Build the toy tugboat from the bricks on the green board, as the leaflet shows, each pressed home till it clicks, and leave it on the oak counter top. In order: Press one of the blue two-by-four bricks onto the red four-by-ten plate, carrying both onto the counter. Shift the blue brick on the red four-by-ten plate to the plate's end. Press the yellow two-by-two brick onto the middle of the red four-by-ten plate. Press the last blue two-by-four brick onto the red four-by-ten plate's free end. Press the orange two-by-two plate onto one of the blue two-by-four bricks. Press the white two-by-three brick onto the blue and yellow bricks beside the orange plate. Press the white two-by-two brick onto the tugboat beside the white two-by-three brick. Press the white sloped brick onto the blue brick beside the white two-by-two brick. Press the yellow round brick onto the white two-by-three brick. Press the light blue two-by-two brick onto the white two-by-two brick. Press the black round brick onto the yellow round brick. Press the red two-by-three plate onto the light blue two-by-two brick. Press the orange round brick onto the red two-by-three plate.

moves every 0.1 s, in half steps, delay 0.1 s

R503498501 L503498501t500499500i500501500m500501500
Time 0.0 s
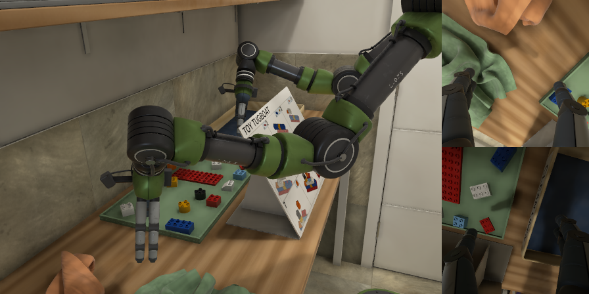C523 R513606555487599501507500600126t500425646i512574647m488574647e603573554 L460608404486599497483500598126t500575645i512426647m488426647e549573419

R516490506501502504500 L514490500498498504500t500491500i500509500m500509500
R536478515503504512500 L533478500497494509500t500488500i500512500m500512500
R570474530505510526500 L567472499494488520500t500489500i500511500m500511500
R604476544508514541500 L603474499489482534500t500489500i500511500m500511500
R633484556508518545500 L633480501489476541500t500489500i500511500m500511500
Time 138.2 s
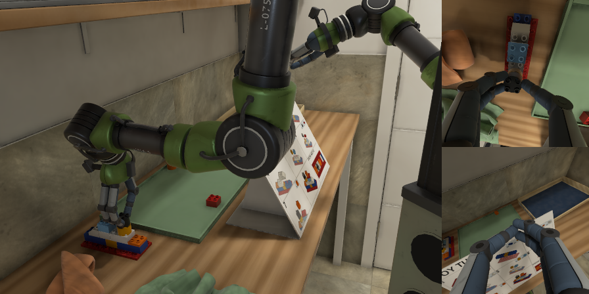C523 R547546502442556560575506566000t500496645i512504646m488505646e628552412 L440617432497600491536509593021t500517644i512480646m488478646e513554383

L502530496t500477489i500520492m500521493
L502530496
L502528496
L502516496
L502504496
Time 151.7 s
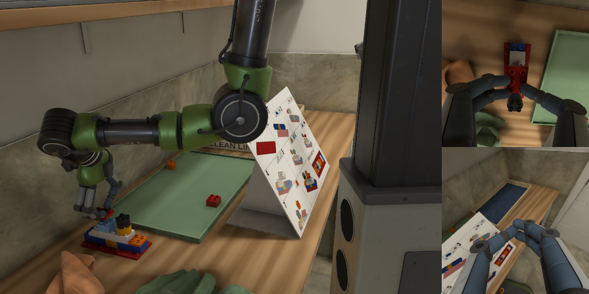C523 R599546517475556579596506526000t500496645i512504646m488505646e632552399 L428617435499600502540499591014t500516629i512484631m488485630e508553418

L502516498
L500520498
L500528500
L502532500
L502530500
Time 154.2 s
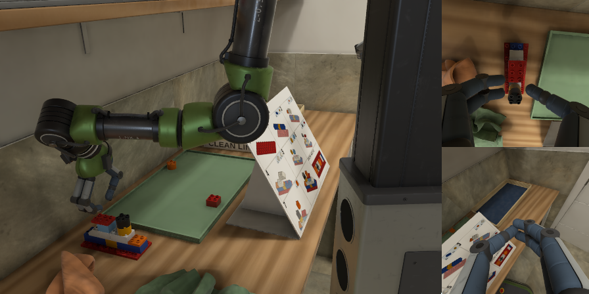C523 R599546517475556579596506526000t500496645i512504646m488505646e632552399 L428611435499600502542498591030t500524629i512477631m488477630e508553418

hold
Lt500502502i500498502m500498502
Lt500513511i500487510m500487510
Lt500532517i500469517m500469517
Lt500543514i500461514m500461514
Lt500536506i500466506m500466507
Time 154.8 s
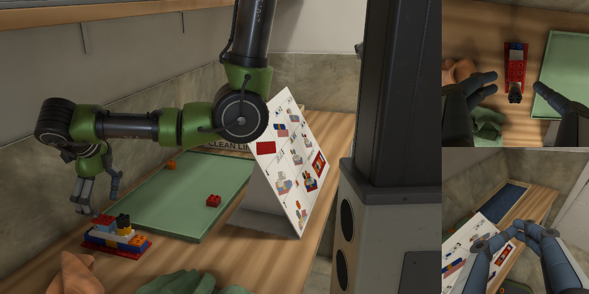C523 R599546517475556579596506526000t500496645i512504646m488505646e632552399 L428611435499600502542498591071t500545644i512456645m488457644e508553418

hold
Lt500509499i500488499m500488499
Lt500504499
hold
L500488506502506508500t500491500i500510500m500509500
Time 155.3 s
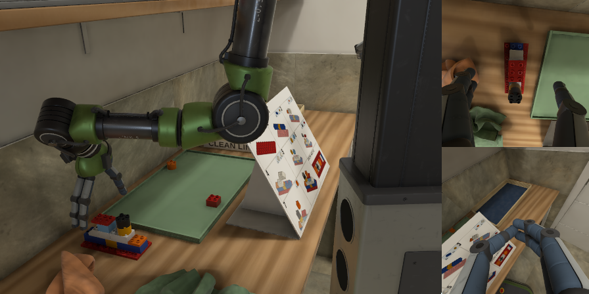C523 R599546517475556579596506526000t500496645i512504646m488505646e632552399 L428611435499600502542498591126t500575646i512426647m488426647e508553418

L499470520505518520500t500488500i500512500m500512500
L499460546506542536500t500489499i500510499m500511499
L498460576509570554500t500490499i500509499m500509499
L498468604506594562500t500489500i500510500m500511500
L499480626502612564500t500488500i500511500m500512500
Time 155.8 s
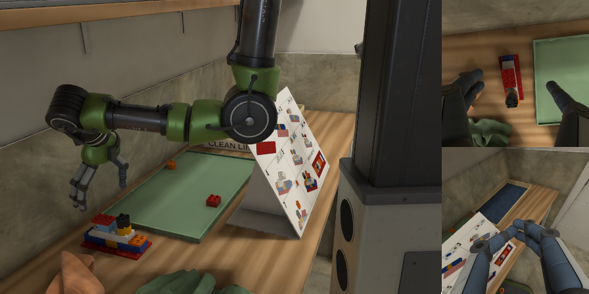C523 R599546517475556579596506526000t500496645i512504646m488505646e632552399 L427605443480598509562506578102t500560645i512441647m488441647e512554418

L502488638493622558500t500488500i500511500m500512500
L506496644485626555500t500488500i500511500m500511500
L510498646479628551500t500488500i500511500m500512500
L518500647473628548500t500488500i500512500m500512500
L526498647467628546500t500490500i500512500m500511500
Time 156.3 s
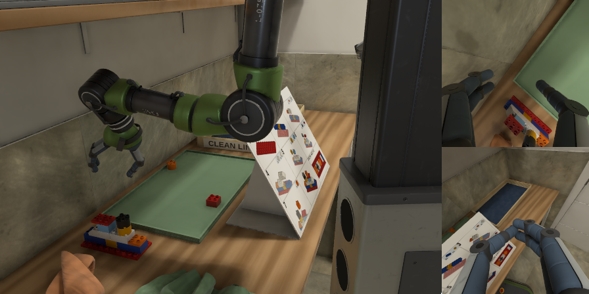C523 R599546517475556579596506526000t500496645i512504646m488505646e632552399 L427603468459587527591538515070t500544646i512456647m488457647e514554420

L534496646460626542500t500493499i500505499m500505499
L540498644456626539500t500497500i500502500m500503500
L546496642452626535500t500494499i500505499m500505499
L552496639450626531500t500487497i500511498m500511498
L560496637447626525500t500497500i500502500m500502500
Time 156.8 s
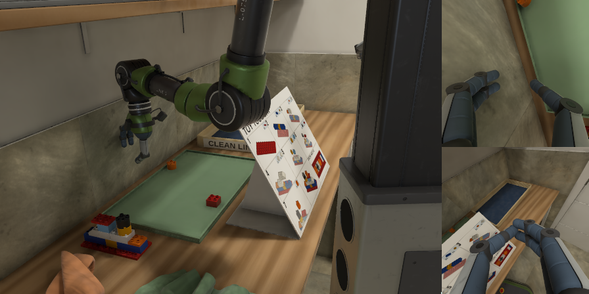C523 R599546517475556579596506526000t500496645i512504646m488505646e632552399 L434603501466586539545551427047t500532645i512467646m488468646e508552430

L566504634445626523500t500504501m500497501
L571514630447626521500t500508502
L573538620453618523500
L570568602463604522500m500499500
L556586575477580519500
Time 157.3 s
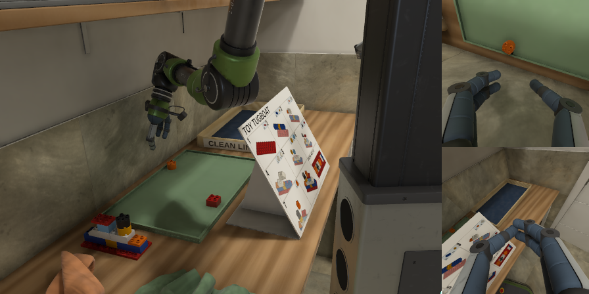C523 R599546517475556579596506526000t500496645i512504646m488505646e632552399 L448607527481594529464520409048t500533645i512468646m488468647e504547449

L539588544489550513500
L519568519496526506500
L508540506
L502518500
hold
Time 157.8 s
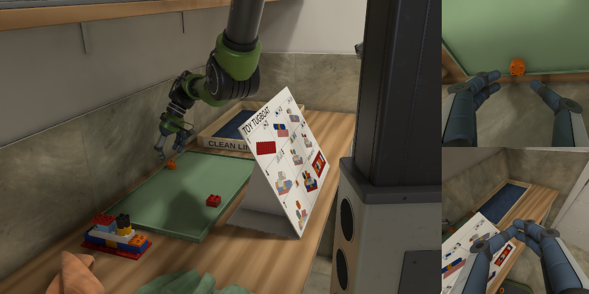C523 R599546517475556579596506526000t500496645i512504646m488505646e632552399 L454621535483595526437510423049t500534645i512468646m488468647e506544456

hold
hold
L500520500488498493500t500496500i500504500m500504500
L500540502477498487500t500495500i500505500m500505500
L500550502475498487500t500495500m500505500
L502544500483500491500t500495500i500505500m500505500
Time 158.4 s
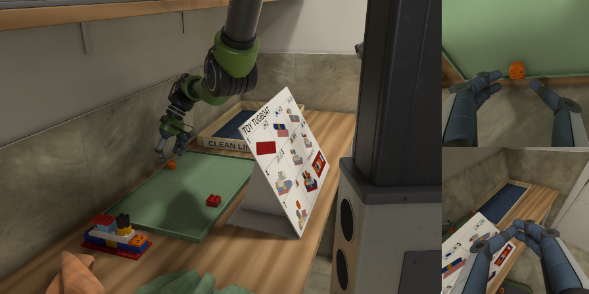C523 R599546517475556579596506526000t500496645i512504646m488505646e632552399 L454624535485596522438508422044t500531646i512470646m488470647e504542461

L502528498t500495500i500505500m500505500
Lt500495500i500505500m500505500
L502502496t500495500i500505500m500505500
Lt500495500i500505500m500505500
Lt500495500i500505500m500505500
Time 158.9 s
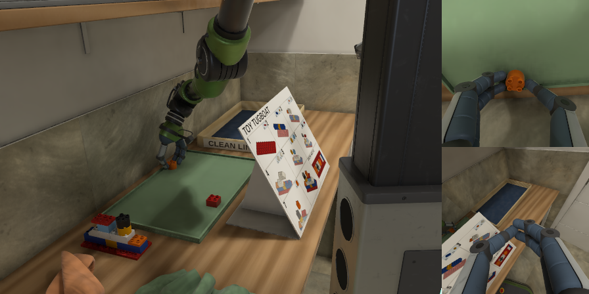C523 R599546517475556579596506526000t500496645i512504646m488505646e632552399 L454631535489598515438505422030t500524646i512477646m488477647e500536469

L500494500t500499500i500501500m500505500
L500474500t500494498i500504499m500504499
L500448496t500484494i500512496m500511496
L493412484502498500500t500475489i500518493m500517493
L482388467504496502500t500481492i500515495m500514495
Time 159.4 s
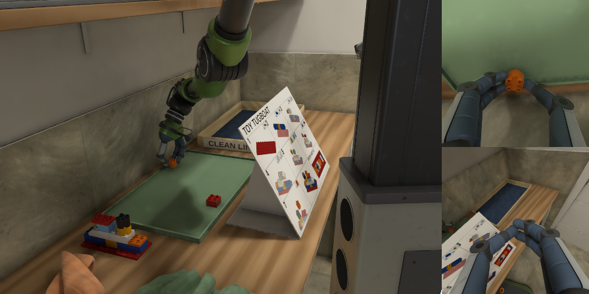C523 R599546517475556579596506526000t500496645i512504646m488505646e632552399 L454628536489598515438505422024t500521645i512479647m488480647e501537467

L462388438510494507500t500480491i500517494m500516494
L447404411517494511500t500478490i500519493m500519493
L433436384510492507500t500475488i500521491m500521491
L429460370500490500500
L428480362492488492500t500476489
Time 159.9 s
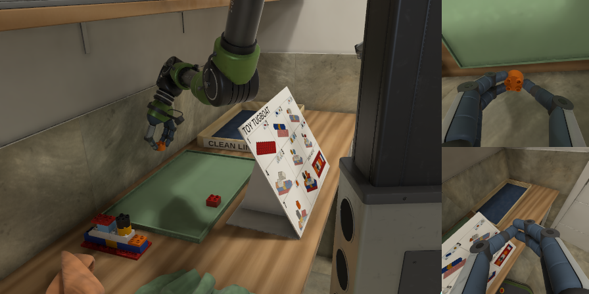C523 R599546517475556579596506526000t500496645i512504646m488505646e632552399 L448610526485597520440507420022t500519644i512480646m488480647e505547450

L434492358489488491500i500521492
L442498353496488494500
L451500347502488504500
L461500344515488521500
L471498339522486533500
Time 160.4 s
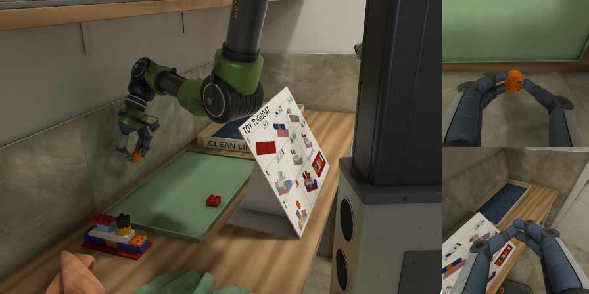C523 R599546517475556579596506526000t500496645i512504646m488505646e632552399 L433607496487598517447508415022t500519644i512480646m488480646e506551436

L481498339518486531500
L485496341509486520500
L491496344496488500500
L495500344489488485500
L501502348486490473500
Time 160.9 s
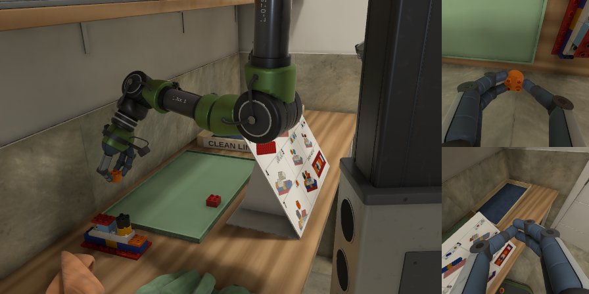C523 R599546516475556579596506526000t500496645i512504646m488505646e632552399 L428606467471593524453509412022t500519644i512480646m488480646e522554417

L506508355488490469500
L509512381491492476500
L509518411495494484500
L509516447
hold
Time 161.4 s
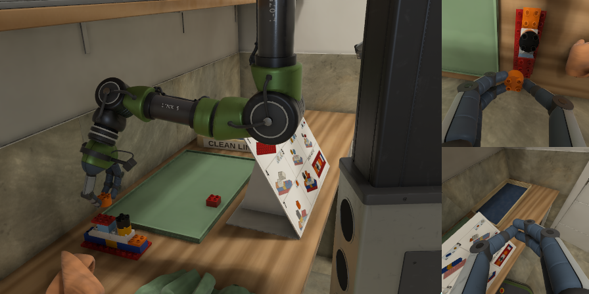C523 R599546517475556579596506526000t500496645i512504646m488505646e632552399 L428608439485598516460509409022t500519644i512480646m488480646e525554417

hold
L500500498498500500500
hold
hold
L500510498498504500500
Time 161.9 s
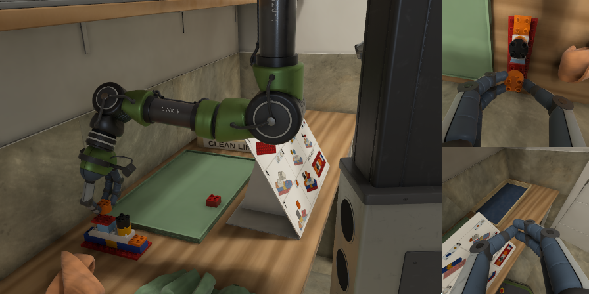C523 R599546517475556579596506526000t500496645i512504646m488505646e632552399 L429610435487598515461509408022t500519644i512480646m488480646e525554417

L500520498498506498500
L500526498498506498500
L500522498
L500518498
L500514500
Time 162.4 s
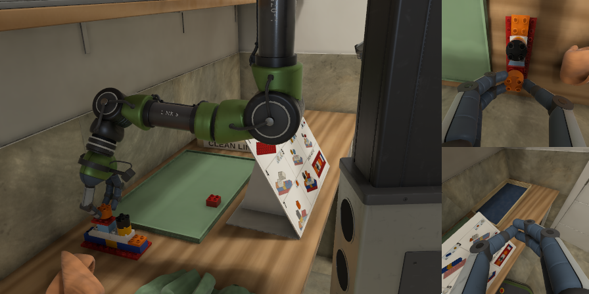C523 R599546517475556579596506526000t500496645i512504646m488505646e632552399 L429613435489598514459508409022t500519644i512480646m488480646e524554417

L502522500
L500528500
L500530500
L500528500
hold
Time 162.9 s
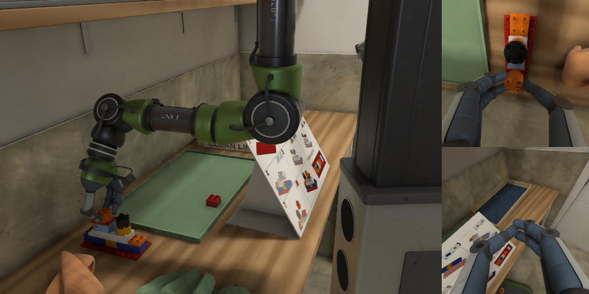C523 R600546517475556579596506526000t500496645i512504646m488505646e632552399 L428616435488598514459508409021t500519644i512479646m488480646e524554417

hold
L502514500
L502504500
L502504500
L502504500
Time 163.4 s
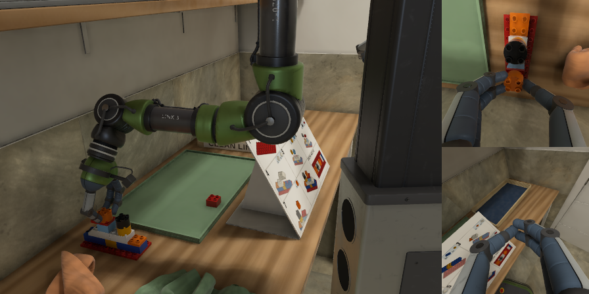C523 R600546516475556579596506526000t500496645i512504646m488505646e632552399 L428616435488598515459508409021t500518644i512479646m488480646e524554417

hold
hold
L502502500t500482492i500516495m500515495
L502500500t500494498i500505499m500505499
L502498500t500501500i500499500m500499500
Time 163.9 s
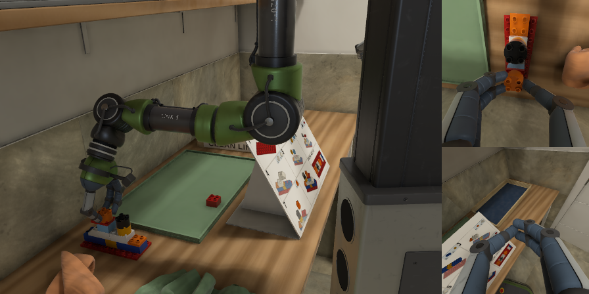C523 R599546517475556579596506526000t500496645i512504646m488505646e632552399 L428616435488598514459508409022t500519644i512479646m488480646e524554417

L502494500t500502500i500498500m500498500
L502476500t500502500i500497500m500497500
L502450498t500503500i500496500m500496500
L506414498498500502500t500514501i500488500m500488500
L514390495498500504500t500522501i500480500m500480500
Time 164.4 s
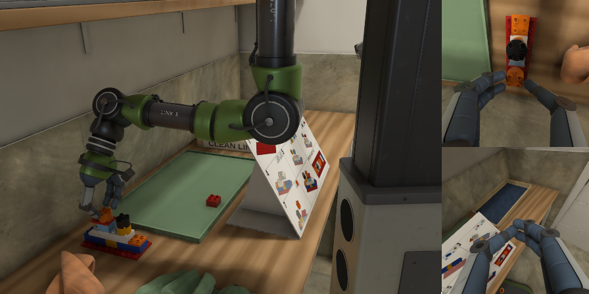C523 R599546517475556579596506526000t500496645i512504646m488505646e632552399 L428613435489598514459508409029t500522644i512476646m488477646e524554417

L536388494493500510500t500523501i500479500m500478500
L558404491489498517500t500516500
L569440488485498519500t500508500
L565472486485498517500
L547494489
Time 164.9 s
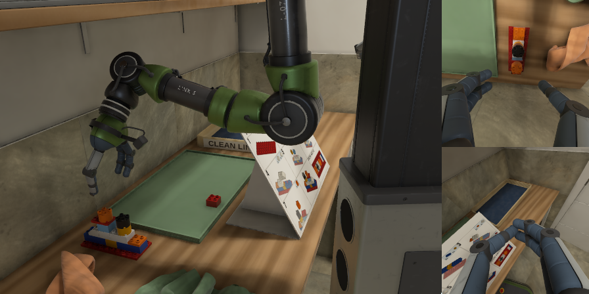C523 R599546517475556579596506526000t500496645i512504646m488505646e632552399 L437593433480598508459499409078t500548645i512453646m488453646e532553413

L526500495494500506500
hold
hold
hold
L500500498
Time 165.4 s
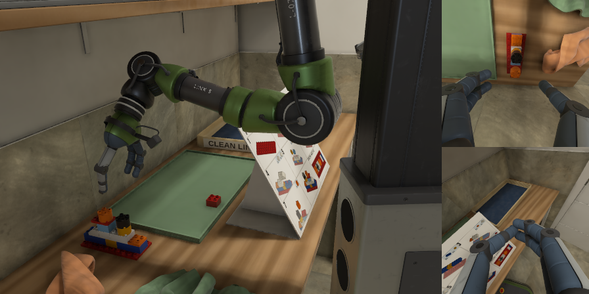C523 R599546517475556579596506526000t500496645i512504646m488505646e632552399 L441593432476597504460494409079t500549645i512453646m488452646e539552410

hold
hold
L502502498
L502502498
hold
hold
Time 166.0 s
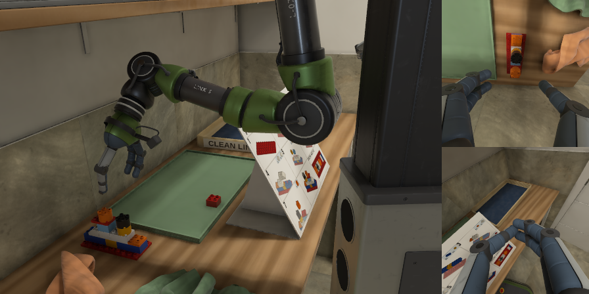C523 R599546517475556579596506526000t500496645i512504646m488505646e632552399 L441593432476597504460494409079t500549645i512453646m488452646e539552410

hold
Rt500498500i500502500m500501500
Rt500487501i500512501m500511501
Rt500478501i500522501m500520501
Rt500475500i500522500m500522500
Rt500482500i500517500m500518500
hold
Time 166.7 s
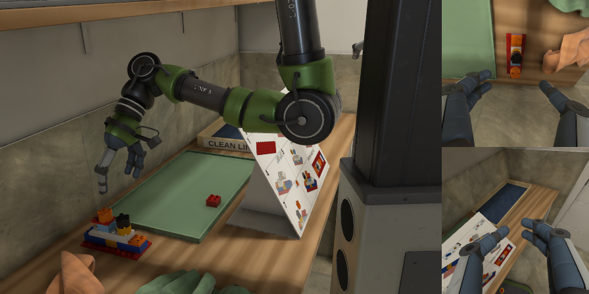C523 R599546517475556579596506526027t500477646i512521647m488521647e632552399 L441593432476597504460494409079t500549645i512453646m488452646e539552409

Ri500505500m500505500
hold
hold
hold
hold
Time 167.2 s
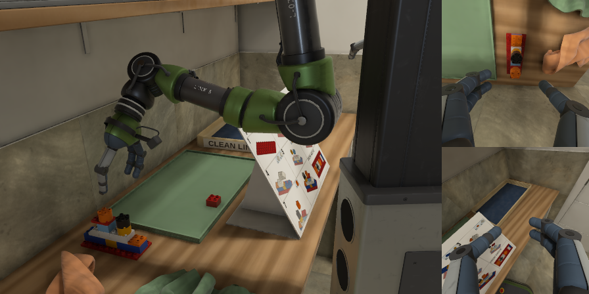C523 R599546517475556579596506526046t500468645i512531647m488531647e632552399 L441593432476597504460494409079t500549645i512453646m488452646e539552409

hold
hold
hold
hold
hold
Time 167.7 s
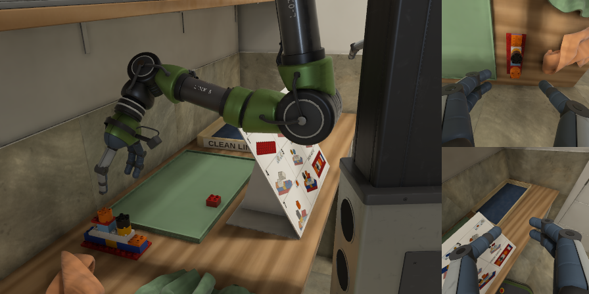C523 R599546517475556579596506526046t500468645i512531647m488531647e632552399 L441593432476597504460494409079t500549645i512453646m488452646e539552409

done
